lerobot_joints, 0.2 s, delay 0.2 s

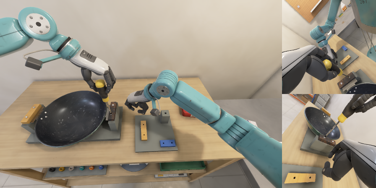R joints 54 20 -53 106 51 -79 3, 457 0 142, 0 0 -100, 49 87 0, 6, tips 17 32 106, 18 63 108, 6 43 75. L joints 104 45 -86 101 118 -68 -38, 452 118 295, 1 0 -100, 2 100 0, 23, tips 15 -26 124, 24 -64 126, 6 -63 125. Torso joints 319. Base. Head -3 46. Camera 145 -5 576, 70 -4 -72, -5 -100 0
{"right_j1.pos": 53.9, "right_j2.pos": 19.8, "right_j3.pos": -52.9, "right_j4.pos": 106.5, "right_j5.pos": 51.1, "right_j6.pos": -78.7, "right_j7.pos": 3.4, "right_grip.pos": 7, "right_thumb_x.pos": 17.3, "right_thumb_y.pos": 31.6, "right_thumb_z.pos": 106.3, "right_index_x.pos": 18.1, "right_index_y.pos": 62.6, "right_index_z.pos": 108.1, "right_middle_x.pos": 6.2, "right_middle_y.pos": 43.4, "right_middle_z.pos": 74.6, "left_j1.pos": 103.7, "left_j2.pos": 45.4, "left_j3.pos": -85.8, "left_j4.pos": 101.1, "left_j5.pos": 118.1, "left_j6.pos": -67.8, "left_j7.pos": -37.7, "left_grip.pos": 24, "left_thumb_x.pos": 15.4, "left_thumb_y.pos": -25.8, "left_thumb_z.pos": 124.5, "left_index_x.pos": 23.7, "left_index_y.pos": -64.0, "left_index_z.pos": 125.6, "left_middle_x.pos": 6.0, "left_middle_y.pos": -62.8, "left_middle_z.pos": 125.2, "t1.pos": 318.8, "forward.pos": 0.0, "left.pos": 0.0, "turn_left.pos": 0.0, "pan.pos": -2.9, "tilt.pos": 45.7}

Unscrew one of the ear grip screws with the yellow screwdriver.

{"right_j1.pos": 54.2, "right_j2.pos": 19.8, "right_j3.pos": -52.8, "right_j4.pos": 106.7, "right_j5.pos": 51.1, "right_j6.pos": -79.0, "right_j7.pos": 3.6, "right_grip.pos": 6, "right_thumb_x.pos": 17.4, "right_thumb_y.pos": 30.7, "right_thumb_z.pos": 106.6, "right_index_x.pos": 18.0, "right_index_y.pos": 62.2, "right_index_z.pos": 108.4, "right_middle_x.pos": 6.2, "right_middle_y.pos": 43.4, "right_middle_z.pos": 75.0, "left_j1.pos": 116.2, "left_j2.pos": 49.5, "left_j3.pos": -98.7, "left_j4.pos": 120.1, "left_j5.pos": 86.9, "left_j6.pos": -55.7, "left_j7.pos": 28.6, "left_grip.pos": 8, "left_thumb_x.pos": 17.4, "left_thumb_y.pos": -48.8, "left_thumb_z.pos": 117.5, "left_index_x.pos": 22.0, "left_index_y.pos": -51.6, "left_index_z.pos": 121.9, "left_middle_x.pos": 6.2, "left_middle_y.pos": -54.4, "left_middle_z.pos": 122.1, "t1.pos": 316.8, "forward.pos": 0.0, "left.pos": 0.1, "turn_left.pos": 0.0, "pan.pos": -3.0, "tilt.pos": 45.7}
